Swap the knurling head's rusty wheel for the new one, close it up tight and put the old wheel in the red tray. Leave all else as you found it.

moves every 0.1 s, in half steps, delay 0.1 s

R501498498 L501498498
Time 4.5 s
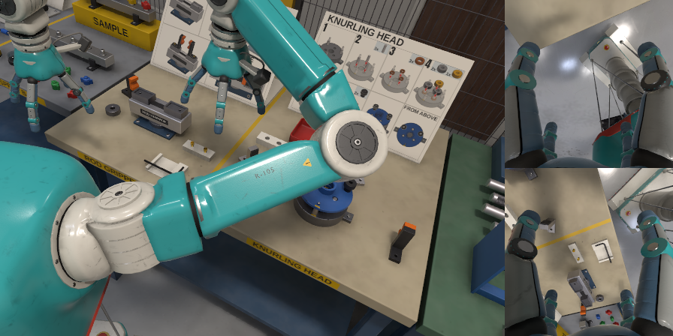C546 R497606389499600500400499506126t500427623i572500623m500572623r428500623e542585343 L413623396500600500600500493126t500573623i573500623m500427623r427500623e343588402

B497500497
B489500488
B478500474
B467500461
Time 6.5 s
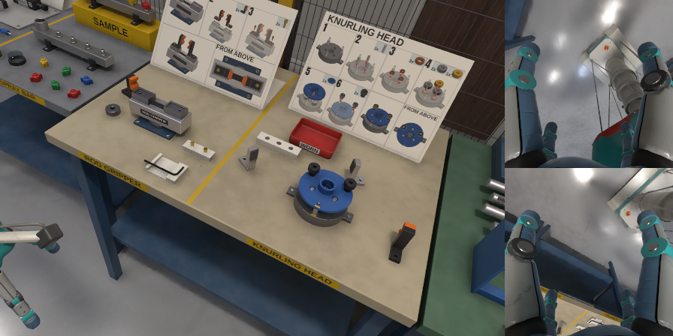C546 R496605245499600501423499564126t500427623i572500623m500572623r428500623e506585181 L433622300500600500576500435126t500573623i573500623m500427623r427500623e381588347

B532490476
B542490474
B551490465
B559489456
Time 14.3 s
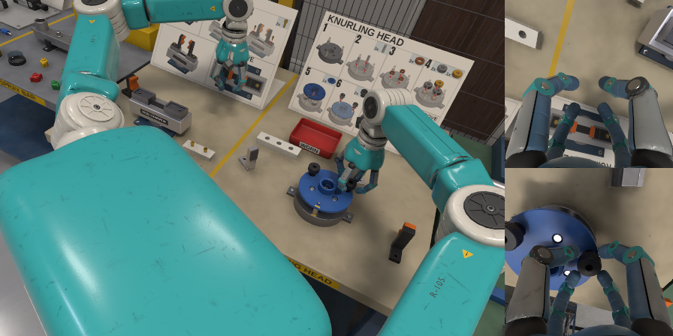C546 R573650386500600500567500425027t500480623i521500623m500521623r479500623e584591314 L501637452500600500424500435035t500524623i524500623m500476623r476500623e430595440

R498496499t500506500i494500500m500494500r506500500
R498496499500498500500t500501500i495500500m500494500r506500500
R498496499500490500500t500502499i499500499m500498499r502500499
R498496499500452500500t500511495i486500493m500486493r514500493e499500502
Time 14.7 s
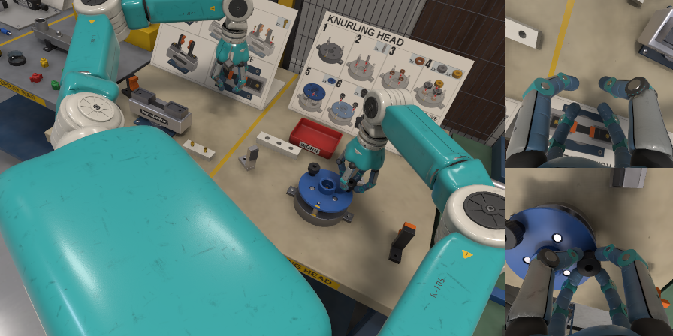C546 R573649386500600499569499428024t500481624i519500624m500519624r481500624e584591314 L501637452500600500424500435035t500524623i524500623m500476623r476500623e430595440

R498496499500410500500t500520489i474500484m500474484r526500484
R498496499500390500500t500525483i467500476m500466475r533500475
R499496497499384502500t500524484i468500477m500467476r533500476e502508501
R499494497499382502500r532500477
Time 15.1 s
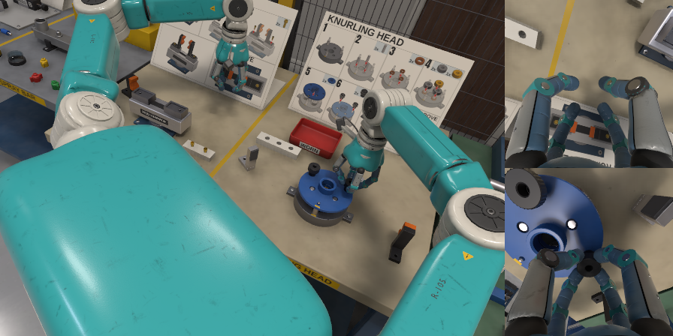C546 R573650386500600499600500507020t500484623i517500622m500517623r483500623e584592314 L501637452500600500424500435035t500524623i524500623m500476623r476500623e430594440

R500494500502380501500t500523485
R500494500502380501500e502502496
R500494500500382500500
R500494500500382500500
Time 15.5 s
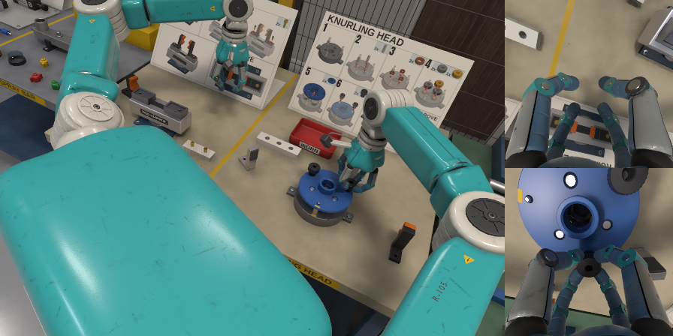C546 R573650386500600500557500582020t500483623i517500622m500517623r483500623e584594314 L501637452500600500424500435035t500524623i524500623m500476623r476500623e430595440

R500494500500380500500
R500494500500380500500e500504500
R500494500500382500500
R500494500500382500500
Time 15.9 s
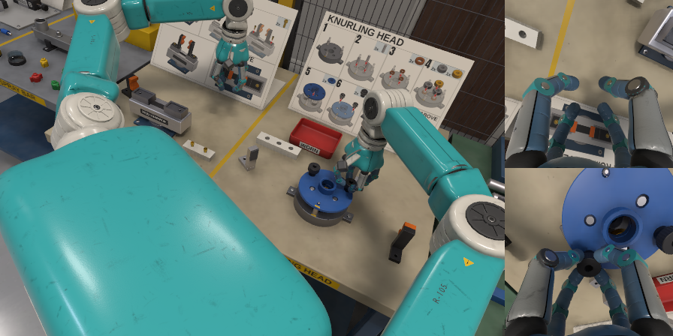C546 R573650386500600500482500598020t500483623i517500622m500517623r483500623e585595314 L501637452500600500424500435035t500524623i524500623m500476623r476500623e430594440

R498494499500380500500e501500503
R498494499499380502500
R498494499499380502500
R498494499500382500500
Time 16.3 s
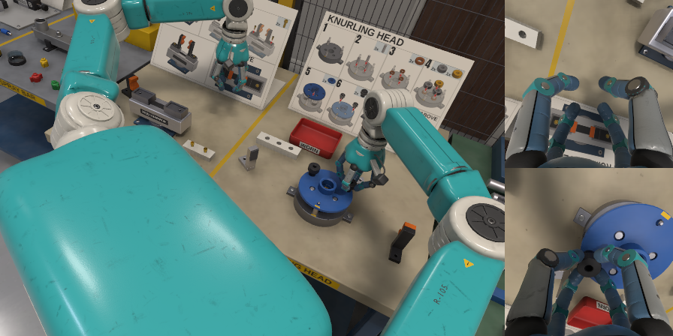C546 R573650386500600499412500547020t500484623i517500622m500517623r483500622e585597314 L501637452500600500424500435035t500524623i524500623m500476623r476500623e430594440

R498494499500382500500e499496502
R498494499500380500500
R498494499500380500500
R498494499502380501500
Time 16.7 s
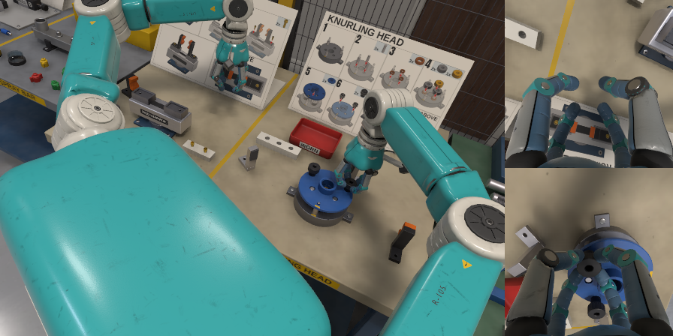C546 R573650386500600499413500450020t500484623i517500622m500517623r483500623e585597314 L501637452500600500424500435035t500524623i524500623m500476623r476500623e430595440

R498494499500380500500e499502502
R498494499500382500500
R498494499500390500500
R498494499500430500500
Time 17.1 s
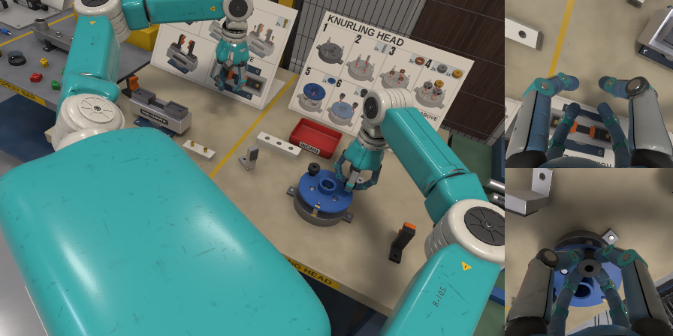C546 R573650386500600500472500404020t500484623i517500622m500517623r483500623e585598314 L501637452500600500424500435035t500524623i524500623m500476623r476500623e430595440

R498494499500474500500
hold
hold
hold
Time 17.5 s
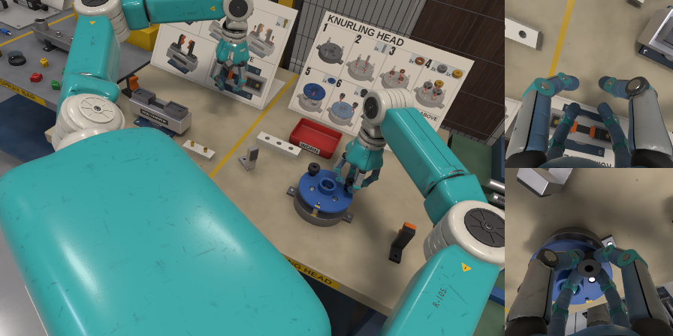C546 R573650386500600499483500401020t500484623i517500622m500517623r483500623e585599315 L501637452500600500424500435035t500524623i524500623m500476623r476500623e430595440

hold
hold
R498492499
hold
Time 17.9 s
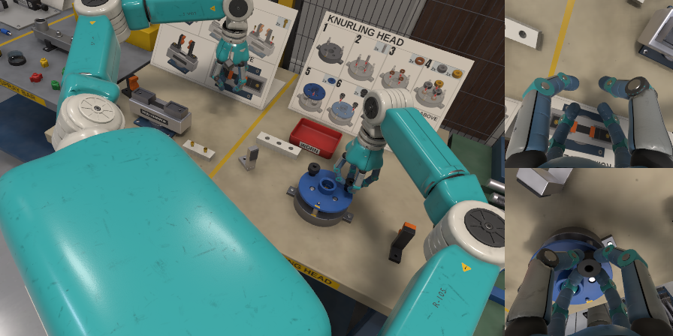C546 R573650386500600499483499401020t500484623i517500622m500517623r483500623e585599315 L501637452500600500424500435035t500524623i524500623m500476623r476500623e430595440

hold
R498492499500502500500t500512494i482500491m500482491r518500491
R498492499500510500500t500499500i499500500m500499500r501500500e499490497
R498494499500550500500t500498500i501500500m500501500r499500500e499490497
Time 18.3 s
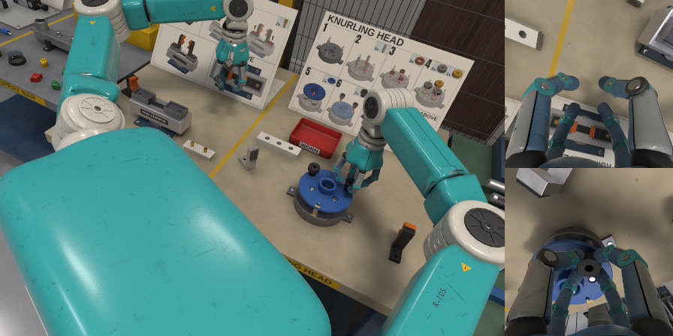C546 R573649386500600499480499402022t500483623i518500623m500518623r482500623e585598315 L501637452500600500424500435035t500524623i524500623m500476623r476500623e430595440

R498494499501594498500t500498500i502500500m500502500r498500500
R498496499501614498500t500497499i503500499m500503499r497500499
R498498499500618500500t500495499i505500499m500505499r495500499
R499498497500618500500t500495500i506500499m500505499r495500500e501494498
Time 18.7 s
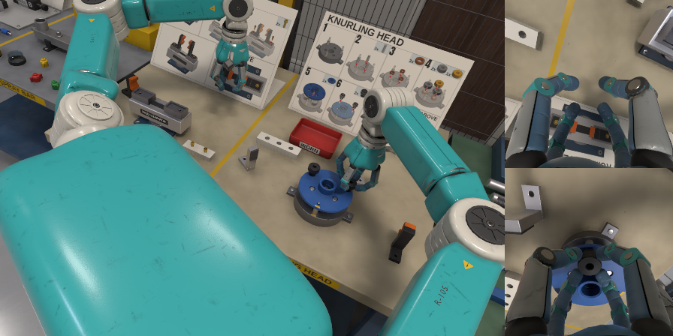C546 R573649386500600500411500455031t500478622i522500623m500522623r478500623e585598314 L501637452500600500424500435035t500524623i524500623m500476623r476500623e430594440

R499496497500618500500i504500500m500503500
R499496497500618500500
R498498499498620499500e497496501
R498498499498620499500
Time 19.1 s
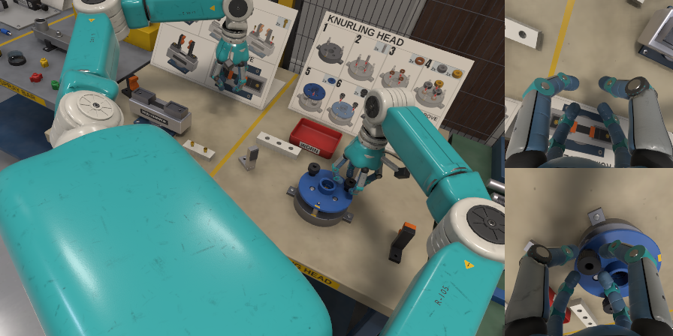C546 R573649386500600499409500542036t500476623i525500623m500525623r476500623e585596314 L501637452500600500424500435035t500524623i524500623m500476623r476500623e430594440

R498496499501618498500
R499496497501618498500e501492498 Le500500500
R499498497500620500500
R498496499500620500500
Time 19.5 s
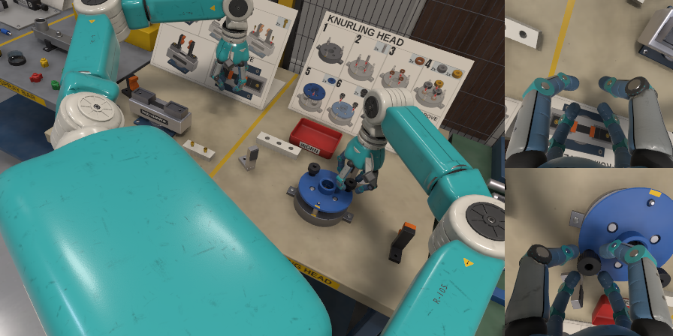C546 R573649386500600500465500594036t500476623i525500623m500525623r476500623e585595314 L501637452500600500424500435035t500524623i524500623m500476623r476500623e430595440

R498496499500618500500e498492499
R498496499501618498500
R499496497501620498500
R499496497500620500500
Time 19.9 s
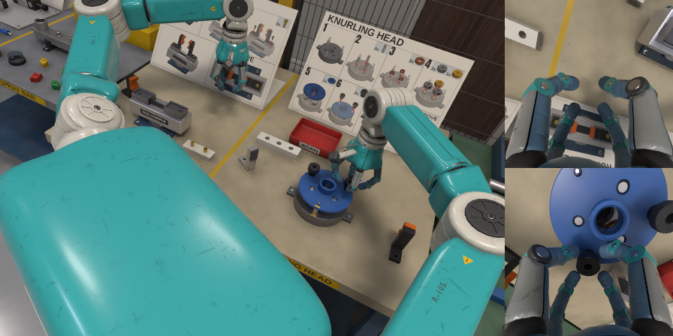C546 R573649386500600500552500586036t500476623i525500623m500525623r476500623e585594314 L501637452500600500424500435035t500524623i524500623m500476623r476500623e430595440

R500496500500618500500e497492503
R498496499500618500500
R498496499501620498500
R499498497501620498500e499488497
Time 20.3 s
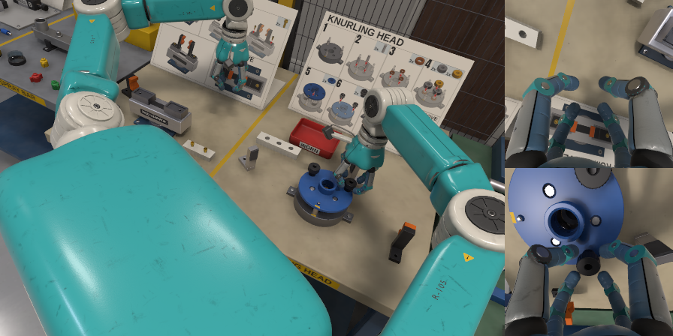C546 R573649386500600500599500513036t500476623i525500623m500525623r476500623e584593314 L501637452500600500424500435035t500524623i524500623m500476623r476500623e430595440

R498496499500618500500
R498494499500618500500
R499496497500610500500
R499498497500570500500
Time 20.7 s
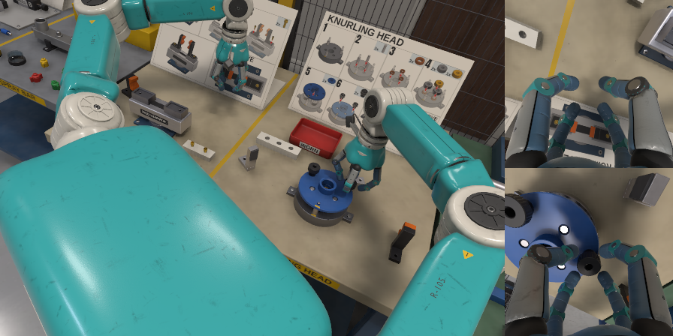C546 R573649386500600500574500432036t500476623i525500623m500525623r476500623e584591314 L501637452500600500424500435035t500524623i524500623m500476623r476500623e430595440

hold
hold
R498496499501500498500
hold
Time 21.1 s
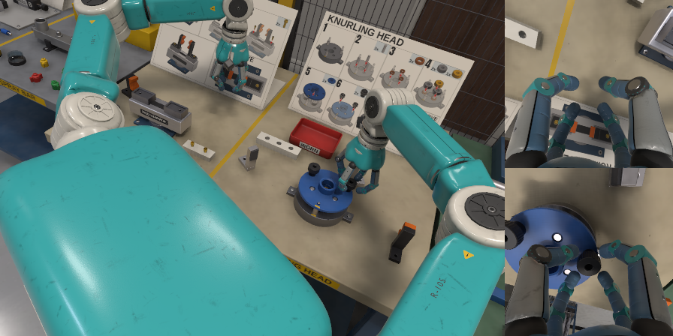C546 R573649386500600500566500425036t500476623i525500623m500525623r476500623e584591314 L501637452500600500424500435035t500524623i524500623m500476623r476500623e430595440

R498496499500500500500
hold
Rt500504500i497500500m500496500r504500500
R498496499500498500500i496500500r505500500
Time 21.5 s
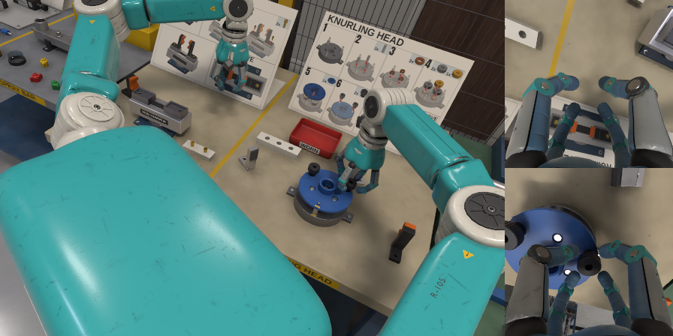C546 R573649386500600500566500425035t500476623i525500623m500524623r476500623e584591314 L501637452500600500424500435035t500524623i524500623m500476623r476500623e430595440

Rt500504500m500496500
R498496499500498500500t500504500i496500500m500495500r505500500
R499496497500490500500t500504500i496500500r505500500e500496500
R499496497500450500500t500504500i496500500m500495500r505500500e500498500
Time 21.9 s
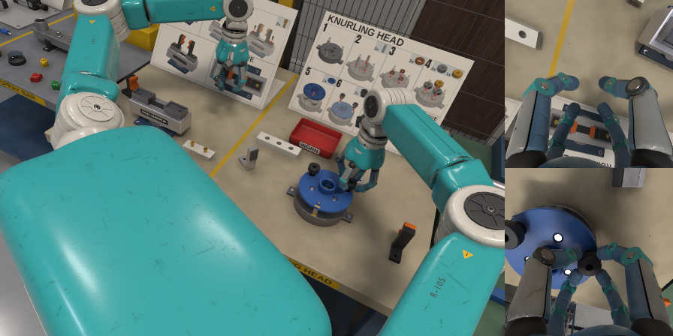C546 R573649386500600499572500431025t500481623i520500623m500520623r481500624e584590314 L501637452500600500424500435035t500524623i524500623m500476623r476500623e430595440

R500496500500408500500t500499500i496500500m500501500r501500500
R500498500500388500500t500506498i492500497m500491496r509500496
R500498500500384500500t500512494i484500492m500482491r518500490e501504498
R499498497500382500500t500517490i478500486m500475485r526500484
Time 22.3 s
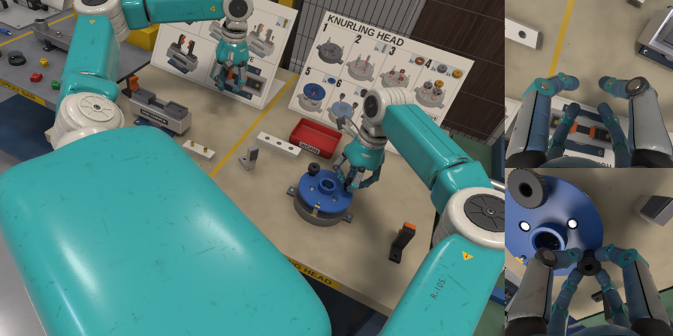C546 R573649386500600499600500496022t500483623i518500623m500518623r482500623e584592314 L501637452500600500424500435035t500524623i524500623m500476623r476500623e430595440

R500496500500380500500t500516491i479500487m500476486
R500496500499380502500i479500488r524500486
R500494500499382502500t500514493i482500491m500479489r522500488e499504502
R500494500502382501500t500515492i480500489m500477487r524500486
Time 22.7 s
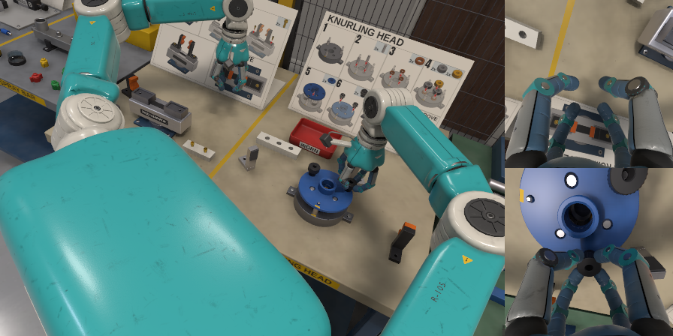C546 R573649386500600499557501582021t500483623i517500622m500518622r483500623e584594315 L501637452500600500424500435035t500524623i524500623m500476623r476500623e430595440

R500496500502380501500
R500496500500380500500
R498494499500382500500e499502502
R498494499499382502500
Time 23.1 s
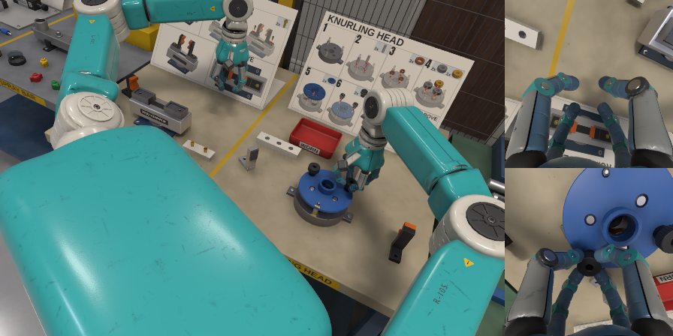C546 R573649386500600500471500596021t500483623i517500622m500518622r483500623e585595314 L501637452500600500424500435035t500524623i524500623m500476623r476500623e430595440

R498496499499380502500t500513493i483500491m499481490r520500489
R498496499500380500500t500511494i485500492m499483491r518500490e501500503
R498494499500380500500m499483491
R498496499500380500500t500511495i486500493m499484492r517500491
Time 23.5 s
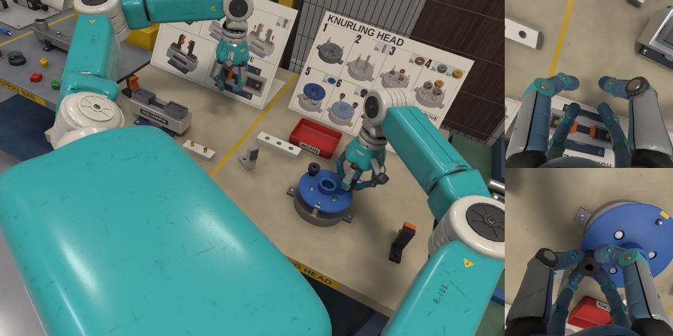C546 R573649386500600499407500536021t500483622i518500622m500518622r483500623e585596314 L501637452500600500424500435035t500524623i524500623m500476623r476500623e430595440

R498496499500382500500m499484492
R498496499500382500500m499484492e500502500
R498496499499380502500m499484492
R498496499499380502500m499484492
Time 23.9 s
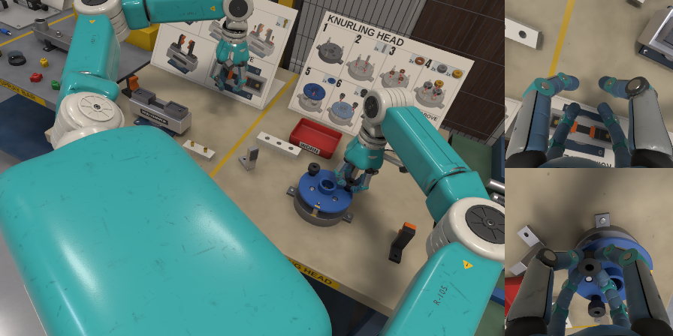C546 R573649386500600499408500460021t500483623i518500622m500518623r483500623e585597315 L501637452500600500424500435035t500524623i524500623m500476623r476500623e430595440

R498496499500382500500t500512494i484500492m499483491r518500490e499500502
R498496499500382500500t500511494i485500492m499484492r517500491
R499496497500388500500m499484492
R499496497500430500500m499484492
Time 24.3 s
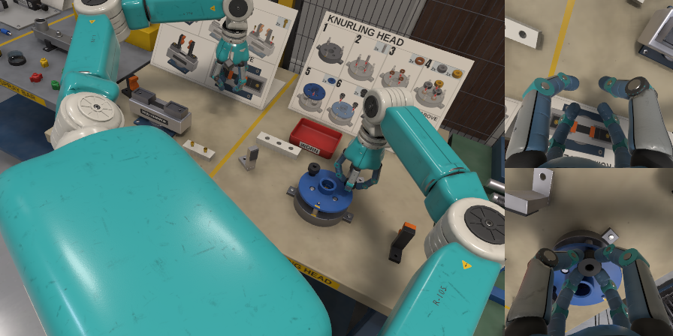C546 R573649386500600499472500404021t500483622i518500622m500518623r483500623e585598315 L501637452500600500424500435035t500524623i524500623m500476623r476500623e430595440

R499496497500476500500
R499496497500496500500i486500493m499484492
Rm499484492
Rt500508496i489500495m499488495r513500494
R499496497500502500500t500503499i496500499m500496499r505500499
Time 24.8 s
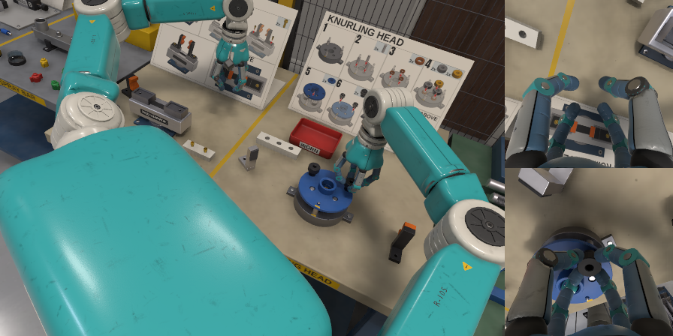C546 R573649386500600500483500402022t500483622i518500622m500518623r483500623e585598314 L501637452500600500424500435035t500524623i524500623m500476623r476500623e430595440

R499496497500510500500t500499500i501500500m500501500r499500500
R499496497500550500500t500498500i502500500m500502500r498500500
R498496499500594500500t500497499i503500499m500503499r497500499e499490502
R498498499500614500500t500496500i504500500m500504500r496500500 Le500500500
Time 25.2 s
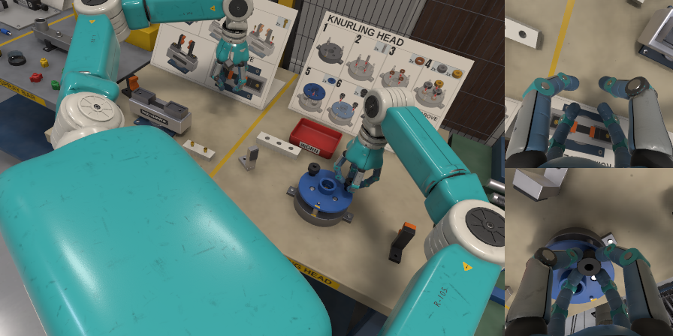C546 R573649386500600499448499415026t500480623i520500622m500520623r480500623e585597314 L501637452500600500424500435035t500524623i524500623m500476623r476500623e430595440

R498496499501618498500t500497500i503500500r497500500
R499496497501618498500t500497500r496500500
R499500497500618500500t500498500i502500500m500502500
R500496500500618500500
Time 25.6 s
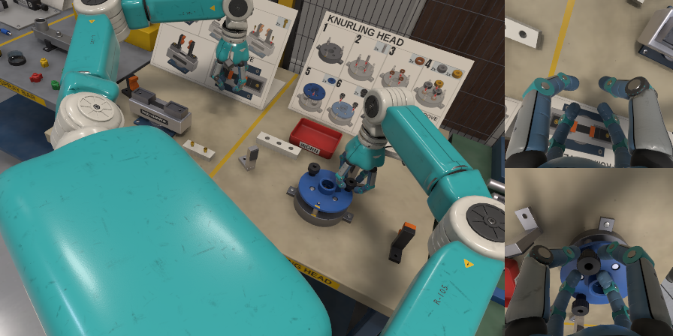C546 R573649386500600500403500476033t500477623i523500622m500523623r477500623e585596314 L501637452500600500424500435035t500524623i524500623m500476623r476500623e430595440

R498496499500620500500
R496496498500620500500
R498496499501618498500e499494502
R500496500499618497500i501500500
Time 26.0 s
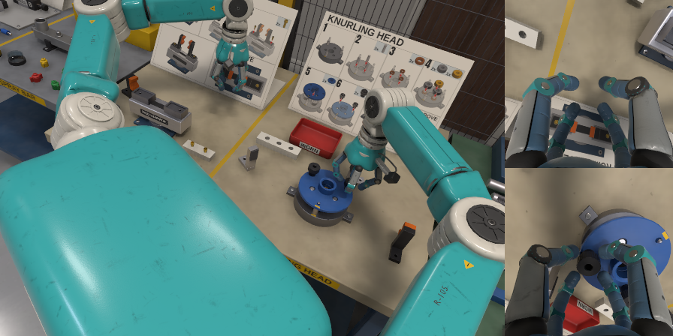C546 R573649386500600500421500561035t500476623i524500622m500524623r475500623e585596314 L501637452500600500424500435035t500524623i524500623m500476623r476500623e430595440

R498496499500620500500e500492500
R498498499500620500500
R499496497500618500500
R498498499500618500500e498492499 Le498500499
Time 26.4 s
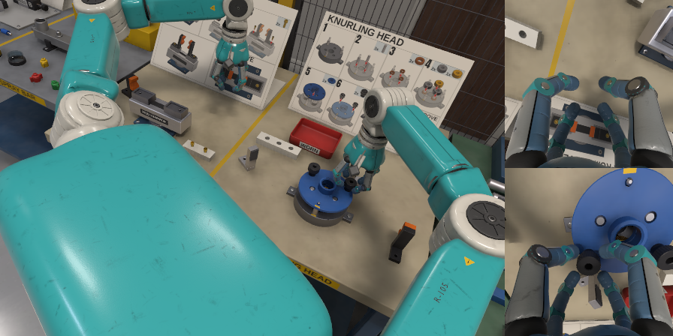C546 R573649386500600499509501600035t500476623i525500622m500524623r475500623e585595314 L501637452500600500424500435035t500524623i524500623m500476623r476500623e430594440

R498496499501618498500t500499500
R499494497501620498500
R499494497500620500500
R498498499500618500500e497492503
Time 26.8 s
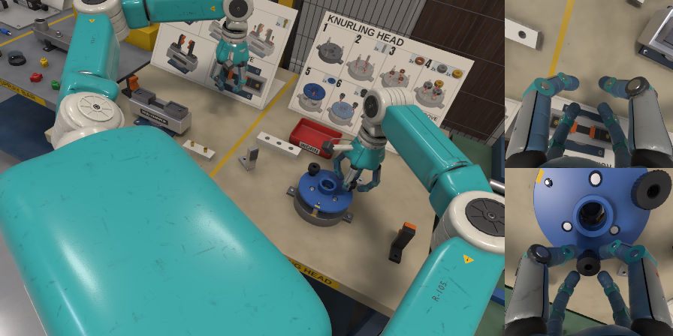C546 R573649386500600500577500564036t500475623i525500622m500524623r475500623e584593314 L501637452500600500424500435035t500524623i524500623m500476623r476500623e430594440

R498498499500618500500
R498496499501620498500
R499496497501620498500e498486499
R499496497500618500500
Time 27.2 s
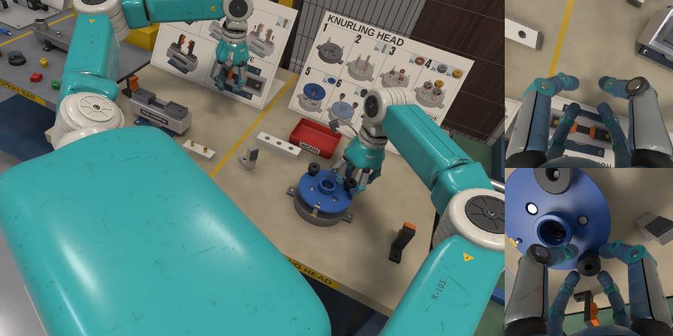C546 R573649386500600500598500479036t500475623i525500622m500524623r475500623e584591314 L501637452500600500424500435035t500524623i524500623m500476623r476500623e430594440

R500496500500610500500
R498498499500570500500
R498496499
hold
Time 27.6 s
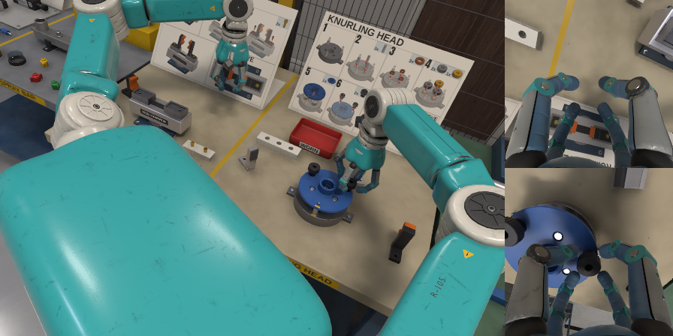C546 R573649386500600500566500425036t500475623i525500622m500524623r475500623e584590314 L501637452500600500424500435035t500524623i524500623m500476623r476500623e430594440

hold
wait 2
R498498499
hold
hold
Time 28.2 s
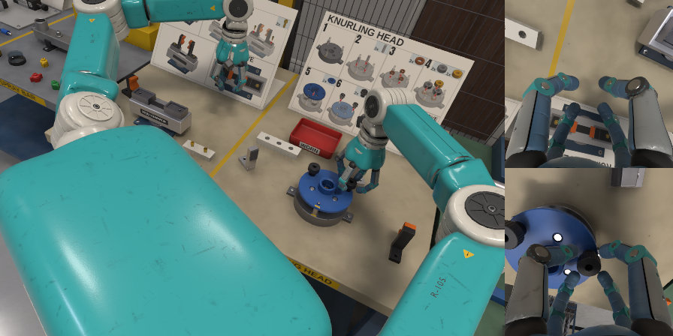C546 R573649386500600500566500425036t500475623i525500622m500524623r475500623e584590314 L501637452500600500424500435035t500524623i524500623m500476623r476500623e430594440

hold
Rt500503500i497500500m500496500r504500500
Rt500504500r505500500
R499496497500498500500m500496500
R499496497500488500500t500504500i497500500m500496500r505500500
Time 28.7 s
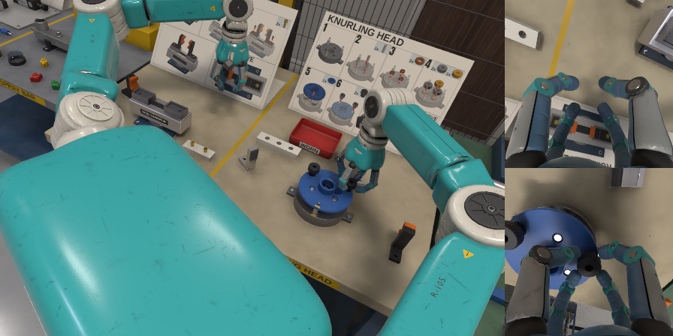C546 R573649386500600500567500426028t500479623i522500622m500521623r480500623e584590314 L501637452500600500424500435035t500524623i524500623m500476623r476500623e430594440

R498496499500450500500t500504500i497500500m500496500r505500500
R498496499500410500500t500504500i497500500m500496500r505500500e498502504
R500498500500388500500t500504501i496500501m500501500r500500499
R500496500500382500500t500499500m500500499r500500499
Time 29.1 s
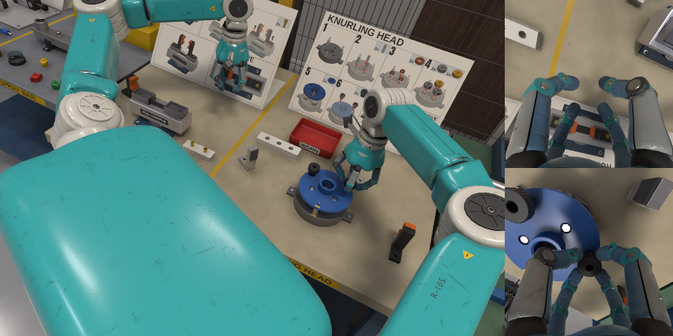C546 R573649386500600499597500474024t500482623i520500623m500520624r481500624e584591314 L501637452500600500424500435035t500524623i524500623m500476623r476500623e430594440

R501496498500382500500i496500500
R501498498500382500500t500505498i495500498m500493498r508500498e503508499
R499496497500380500500t500513495i487500493m500484493r517500493
R498496499499380502500t500515493i484500491m500482491r519500491
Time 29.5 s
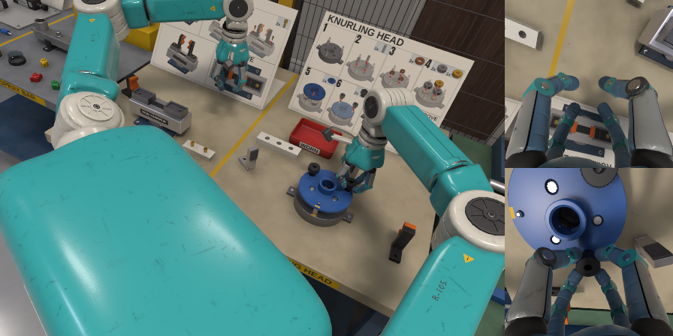C546 R573649386501600500580500559023t500482623i518500623m500518623r482500623e584593314 L501637452500600500424500435035t500524623i524500623m500476623r476500623e430594440

R498496499499382502500t500515493i483500490m500482491r519500490e500506500
R498496499500382500500t500515492i482500490m500481490r520500489
R498496499500380500500t500516491i481500489m500480489r521500488e500502500
R498496499499380502500i480500489 Le502504501
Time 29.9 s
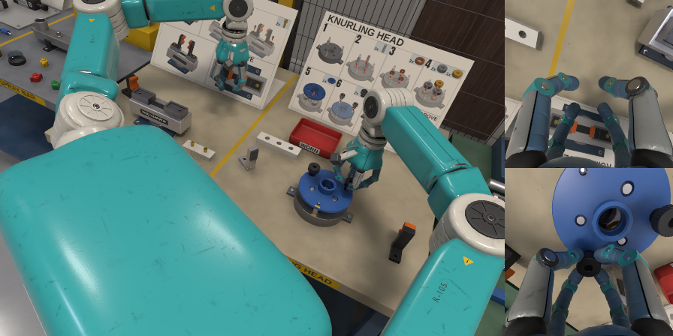C546 R573649386500600499504501600021t500483623i517500623m500517622r483500623e585595314 L501637452500600500424500435035t500524623i524500623m500476623r476500623e430594440

R498496499499380502500m500479489r522500488
R498496499502382501500t500517491i479500488m500478488r523500487e504502500
R498496499502382501500t500518491i478500487m500477487
R499494497500380500500
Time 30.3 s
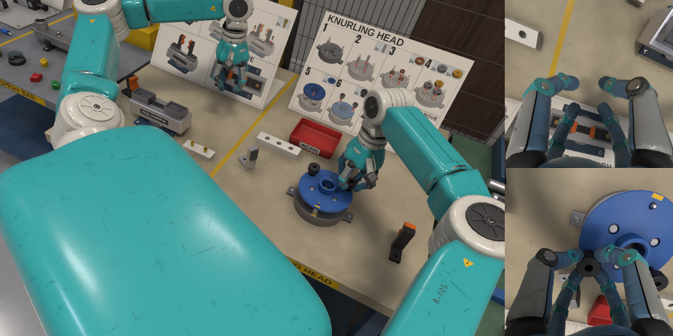C546 R573649386500600500418500557021t500483623i517500623m500517622r483500623e585596314 L501637452500600500424500435035t500524623i524500623m500476623r476500623e430594440

R498496499500380500500
R500496500500380500500e498500504
R498496499500382500500
R498496499500382500500
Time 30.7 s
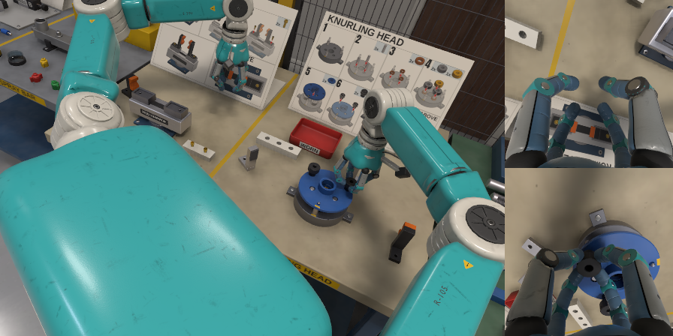C546 R573649386500600500402500482021t500483623i517500623m500517622r483500623e585597314 L501637452500600500424500435035t500524623i524500623m500476623r476500623e430594440

R500496500499380502500
R500496500499380502500e498498504
R498496499500382500500
R498494499500390500500
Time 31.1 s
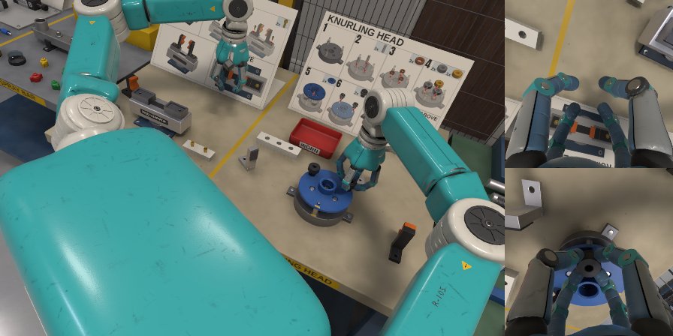C546 R573649386500600499453500412021t500483623i517500623m500517622r483500623e585597315 L501637452500600500424500435035t500524623i524500623m500476623r476500623e430596440

R500496500500430500500
R500496500500474500500
hold
hold
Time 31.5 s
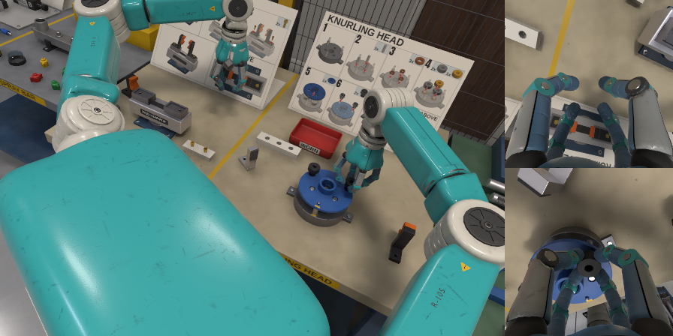C546 R573649386500600499483499401021t500483623i517500622m500517622r483500623e585598315 L501637452500600500424500435035t500524623i524500623m500476623r476500623e430595440

R499496497500502500500t500513493i483499491m500482491r518499491
R499496497500512500500t500505498i494500498m500493498r506500498
R498496499500550500500t500499500i501500500m500501500r499500500
R498496499501590498500t500498500i502500500m500502500r498500500
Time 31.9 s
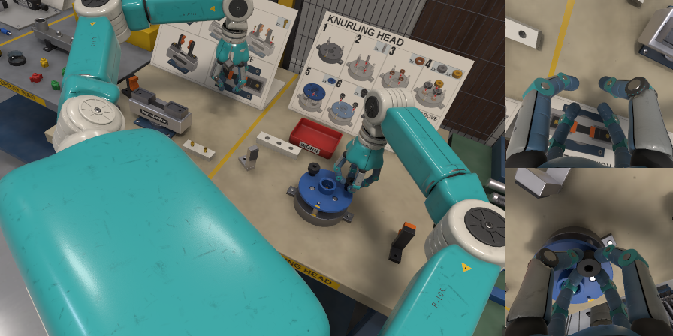C546 R573649386500600500458500409024t500481624i519500623m500519623r481500623e585598314 L501637452500600500424500435035t500524623i524500623m500476623r476500623e430595440

R498496499501608498500t500497499i503500499m500503499r497500499
R500496500500612500500t500496500i504500500m500504500r496500500e500492500
R499496497500614500500t500495500i506500500m500506500r495500500
R499496497501614498500i504500500m500504500
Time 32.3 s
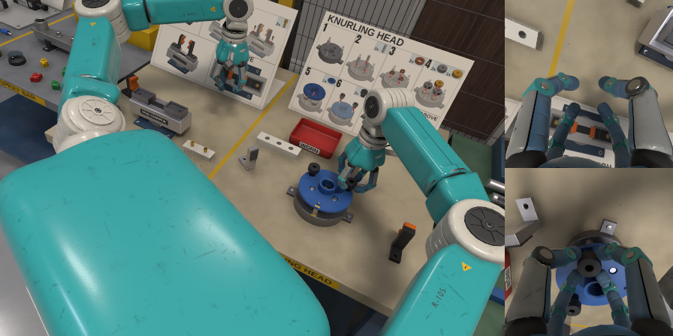C546 R573649386500600500404500471033t500477623i523500623m500523623r477500623e585597314 L501637452500600500424500435035t500524623i524500623m500476623r476500623e430596440

R498496499500614500500i502500500m500502500
R498498499500614500500e499494502
R498498499498614499500
R498494499500614500500
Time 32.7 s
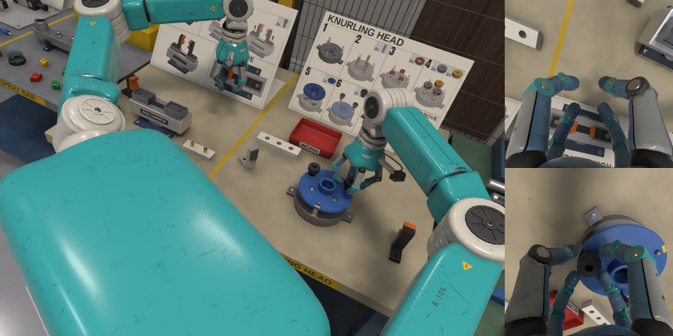C546 R573649386500600500410500545036t500475623i525500623m500524623r475500623e585596314 L501636452500600500424500435035t500524623i524500623m500476623r476500623e430595440

R499498497501614498500e500492500 Le500502500
R501498498501614498500
R498494499500614500500
R498496499500614500500
